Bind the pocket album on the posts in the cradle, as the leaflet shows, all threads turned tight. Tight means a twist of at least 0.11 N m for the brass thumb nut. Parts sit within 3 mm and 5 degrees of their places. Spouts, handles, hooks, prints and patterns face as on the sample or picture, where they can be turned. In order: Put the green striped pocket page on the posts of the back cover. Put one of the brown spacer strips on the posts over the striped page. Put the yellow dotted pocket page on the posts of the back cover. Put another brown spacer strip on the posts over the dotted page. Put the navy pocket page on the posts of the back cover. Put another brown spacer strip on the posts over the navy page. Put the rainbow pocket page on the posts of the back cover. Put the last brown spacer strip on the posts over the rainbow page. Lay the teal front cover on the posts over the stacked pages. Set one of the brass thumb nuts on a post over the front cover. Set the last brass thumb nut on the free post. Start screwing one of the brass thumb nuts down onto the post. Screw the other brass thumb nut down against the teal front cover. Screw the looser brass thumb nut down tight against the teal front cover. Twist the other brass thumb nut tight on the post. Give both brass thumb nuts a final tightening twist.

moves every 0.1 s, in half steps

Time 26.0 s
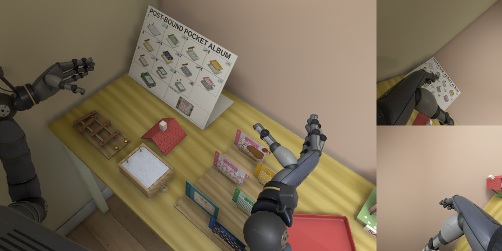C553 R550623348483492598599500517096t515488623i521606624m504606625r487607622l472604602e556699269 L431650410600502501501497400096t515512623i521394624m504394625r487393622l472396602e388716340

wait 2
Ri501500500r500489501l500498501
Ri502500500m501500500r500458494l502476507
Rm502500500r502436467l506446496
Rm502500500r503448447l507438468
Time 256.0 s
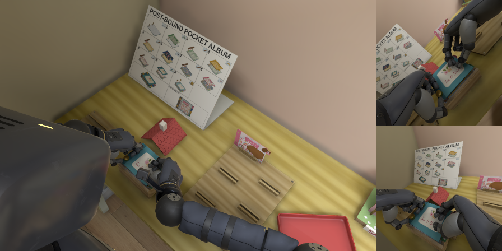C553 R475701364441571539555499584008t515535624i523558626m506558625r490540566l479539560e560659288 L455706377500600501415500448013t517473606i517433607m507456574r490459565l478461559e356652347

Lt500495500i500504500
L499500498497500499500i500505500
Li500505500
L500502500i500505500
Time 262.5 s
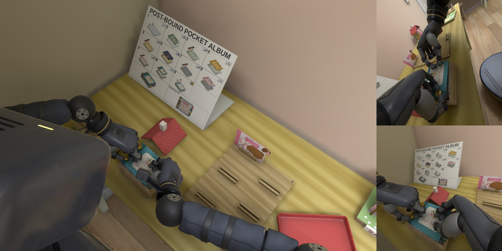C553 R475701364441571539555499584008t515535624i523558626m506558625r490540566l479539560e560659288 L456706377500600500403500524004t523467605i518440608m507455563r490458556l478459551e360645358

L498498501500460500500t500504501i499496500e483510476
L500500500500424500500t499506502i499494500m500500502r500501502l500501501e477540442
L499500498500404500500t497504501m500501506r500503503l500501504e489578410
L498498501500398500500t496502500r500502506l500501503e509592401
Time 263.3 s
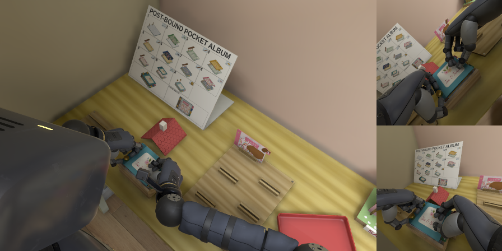C553 R475701364441571539555499584008t515535624i523558626m506558625r490540566l479539560e560659288 L455706377500600500415500447013t518473607i517433608m506456573r490460562l479461558e359662338

Rm499503502 Lt499497500i500503500r500500504
Lt500495500i501505500m500500501l500500501
L502502499t500495500i501505500
Li501505500
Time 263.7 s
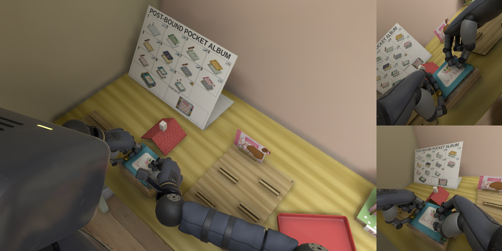C553 R475700364441571539555499584008t515535624i523558626m506559625r490540566l479539560e560659288 L455706377500600500415500447007t518469607i518437608m506457574r490460566l478461560e359662338

Li500505500
Lt500499500i500505500
Lt500500498i500503498
Lt501491495i502510494m500500498r500500498l500500498
Rm500503502 Lt502483490i504517488m500500497r500500497l501500497
Lt502480489i504519487m500500497
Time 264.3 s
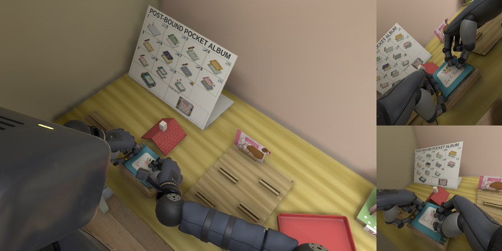C553 R475700364441571539555499584008t515535624i523558626m506558625r490540566l479539560e560659288 L455706377500600500415500447003t518467605i518440607m506457572r490460565l479461558e359662338

Lt503480489i505521487m500500497r500500497l501499497
Lm500500497r500500497
Rm500503502 L500504500m500500497l500500498
L500508500500508500500t502482490i504519488m500500497r500500497l500500498
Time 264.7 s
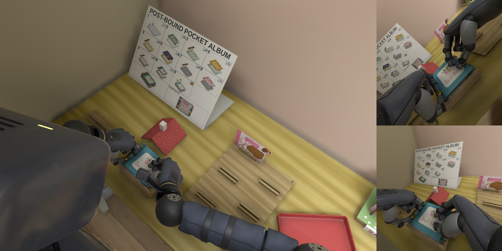C553 R475700364441571539555499584008t515535624i523558626m506558625r490540566l479539560e560659288 L455706377500600500415500447003t518467606i518441608m506457569r490460561l479460555e359662338

L500514500500518500500t503480488i505521486m500500497l500500498
L500516500498540501500t502479487i505521485m500500497r500500497l500499498
L500516500498560501500m500500497r500499497l500499498
L502516499498572501500l500499498
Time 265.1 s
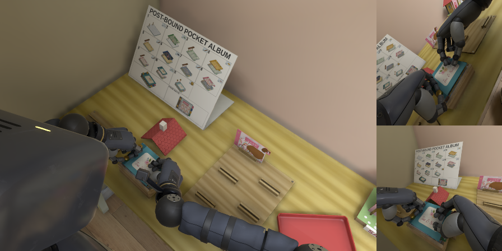C553 R475700364442571540555499583008t515535624i523558626m506559626r490540566l479539560e560659288 L455706377500600501404501472003t521467606i518440608m506456565r491460558l479459553e357656344

L501514497498576501500t499479488m500499498
L501514496498576501500r499499499l500499499e528494537
L501514496499576503500
L500512494499576503500
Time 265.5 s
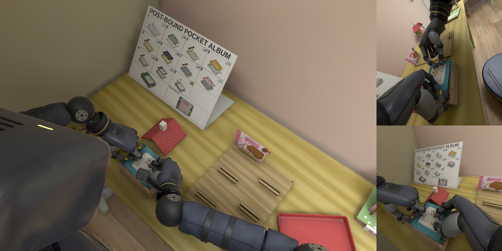C553 R475700364441571539555499583008t515535624i523558626m506558625r490540566l479539560e560659288 L456706377500600501403500526003t523467606i518441607m506456563r490459556l478458551e362653353

L500512494499574503500m500499499r500498499
L498512494498552501500
L496512495498524501500
L496512495
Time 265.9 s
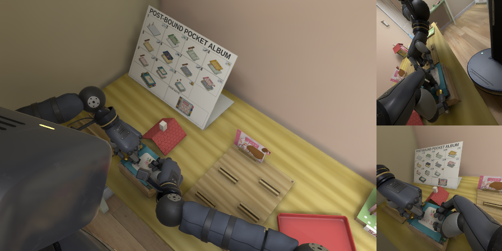C553 R475700364441571539555499584008t515535624i523558626m506558625r490540566l479539560e560659288 L456706377501600500418501558003t524467606i518441607m506455562r490457556l478458551e369654358

hold
Lt495479487i505521485
hold
Lt496482490i504519488
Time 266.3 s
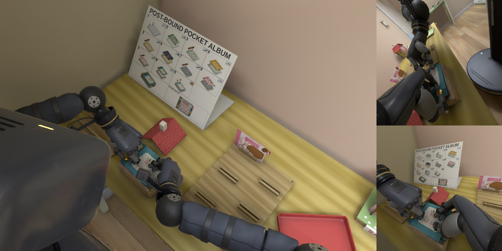C553 R475700364441571539555499584008t515535624i523558626m506558625r490540566l479539560e560659288 L456706377501600500419500558004t523467606i518441607m506455562r490457556l478458551e369654358

L496510495t498492496i502509496
L496506495t500501500i500499500
L496502495t501502500i500498500
L497498497501500502500t501504501i500497500
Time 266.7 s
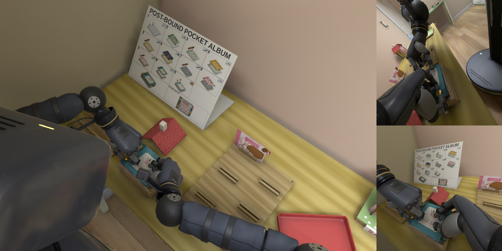C553 R475700364441571539555499584008t515535624i523558626m506558625r490540566l479539560e560659288 L456706377500600500419500559005t523468606i518440608m506455562r490457556l478458551e369654358

L498498501501466502500t500505501i499496500
L499500503500422500500t497504500i499494500m500501504r500501504l501502502
L498500501500402500500t495502500m500501506l501502503
L499498498499400498500t495501499r500502507l501502506e460524436
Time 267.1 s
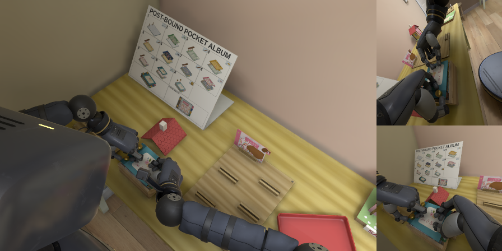C553 R475700364441571539555499584008t515535624i523558626m506558625r490540566l479539560e560659288 L455706377499600500403499525012t522472607i518435607m506455564r490458558l479459552e360652352

L500500500501398497500m500500506l500501505e486564409
L498502501500396500500t498500500m500500505r500500504l500501503e508576404
L497498503500424500500m500501505r500500502l500500502
Rm500504501 L499498504502466499500r500500502l500500502
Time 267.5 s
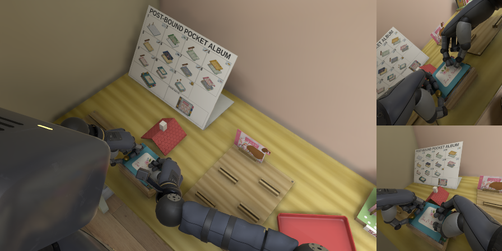C553 R475700364441571539555499584008t515535624i523558626m506558625r490540566l479539560e560659288 L455706376501600499413500450013t518473606i517433608m506456572r490459564l479461557e360665336

Lm500500502
Lm500500501
Rm500503502 Lr500501501
hold
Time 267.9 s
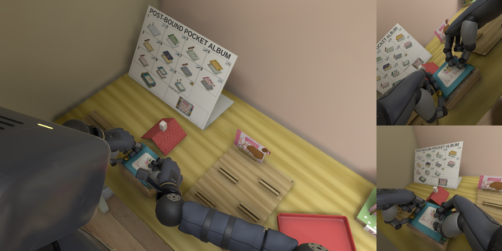C553 R475701364441571539555499584008t515535624i523558626m506559625r490540566l479539560e560659288 L455706377500600500415500447013t518473606i517433608m506457574r490460566l478461559e360665335

L501502497
hold
L502502499
hold
hold
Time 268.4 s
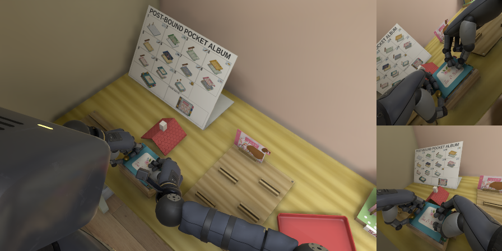C553 R475701364441571539555499584008t515535624i523558626m506559625r490540566l479539560e560659288 L455706376500600500415500447013t518473606i517433608m506457574r490460566l478461559e361666334

L503486503t500501500
L507474508500504500500
Rm500503503 L521478522500512500500
L535492538500518500500
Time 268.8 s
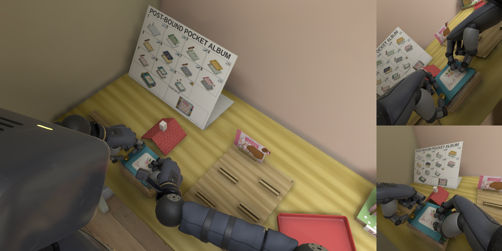C553 R475701364442571539555499583008t515535624i523558626m506559625r490540566l479539560e560659288 L457702378500600500413500451013t518473606i517433608m506457574r490460566l478461559e362665338

L542500545500520500500
L536508540500520500500
L521518524500512500500
L508524510500504500500
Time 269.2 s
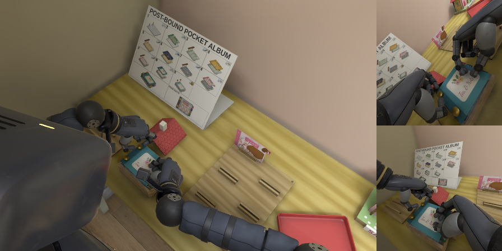C553 R475700364441571539555499583008t515535624i523558626m507558626r490540566l479539560e560659288 L464703386500600500408500462013t518474606i517433608m506457574r490460566l478461559e370666346

L501516502
Rm499504502 L501506502
hold
Rm499504501
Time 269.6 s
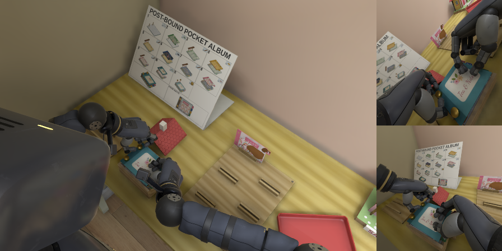C553 R475700364441571539555499584008t515535624i523558626m506558626r490540566l479539560e560659288 L465706387500600500407500463013t518474606i517433608m506457574r490460566l478461559e371666345

hold
hold
Rm500504502
L498500501
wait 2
L501500502
Rm500503502
L501502502t500495500i501505500
hold
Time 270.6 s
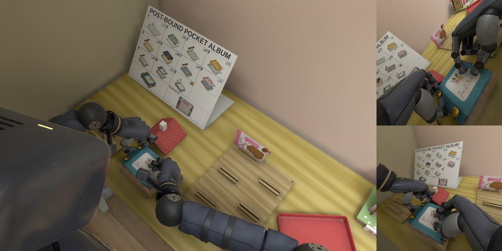C553 R475701364441571539555499584008t515535624i523558626m506559625r490540566l479539560e560659288 L465706387500600500407500463013t518473606i517433608m506457574r490460566l478461559e370666345

L501502502
L501502502500502500500i500505500
L501506502500506500500t500499500i500505500
L501510502500512500500t499503500i500505500
